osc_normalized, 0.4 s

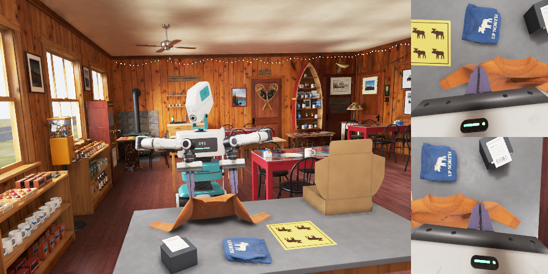R 567 -112 202, 27 0 -96, -17 -98 -5, 4. L 566 113 201, 28 1 -96, 16 -99 4, 4. Base. Camera 1890 -195 672, -98 12 -13, 13 99 -4

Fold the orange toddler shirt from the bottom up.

[-0.104, 0.000, 0.359, 0.001, -0.139, 0.026, 1.00, -0.102, -0.001, 0.358, 0.004, -0.141, -0.025, 1.00, 0.000, 0.000, 0.000]
